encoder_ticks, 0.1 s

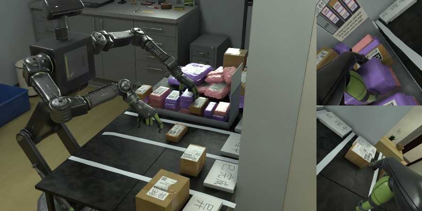R joints 73 27 -79 99 38 -77 67, 556 -48 183, 7 1 -100, 99 10 7, 96, tips 15 -9 123, 24 101 126, 7 103 125, -10 40 66, -21 39 60. L joints 52 81 -74 97 52 -34 44, 486 476 98, 7 2 -100, -99 -14 -7, 62, tips 15 -5 124, 24 -83 125, 6 -82 125, -10 -40 64, -21 -40 58. Torso joints 413. Base. Camera 1407 -1339 1073, -47 76 -45, 85 52 -2
2878,2354,1147,3176,2481,1167,2812,96,15,-9,123,24,101,126,7,103,125,-10,40,66,-21,39,60,2639,2969,1206,3148,2636,1657,2547,62,15,-5,124,24,-83,125,6,-82,125,-10,-40,64,-21,-40,58,413,0,0,2048

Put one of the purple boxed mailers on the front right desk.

2878,2354,1147,3176,2481,1167,2812,96,15,-9,123,24,103,125,7,103,125,-10,40,66,-21,39,60,2640,2970,1207,3149,2638,1656,2546,47,17,-40,119,23,-66,123,6,-65,121,-10,-40,61,-20,-40,56,413,0,0,2048
